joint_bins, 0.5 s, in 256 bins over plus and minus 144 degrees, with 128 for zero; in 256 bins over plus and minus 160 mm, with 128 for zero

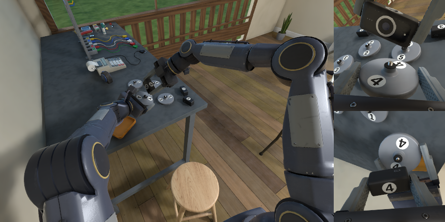R joints 21 44 27 65 5 47 -105, 687 -181 177, 46 60 -66, -87 14 -48, 61. L joints -23 69 -12 58 81 34 46, 704 -150 106, 45 -79 -42, -87 -29 -40, 89. Torso joints 518. Camera 177 60 594, 59 -37 -72, -56 -82 -4

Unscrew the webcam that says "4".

127 132 127 119 127 134 128 109 119 130 121 130 126 119 160 178 128
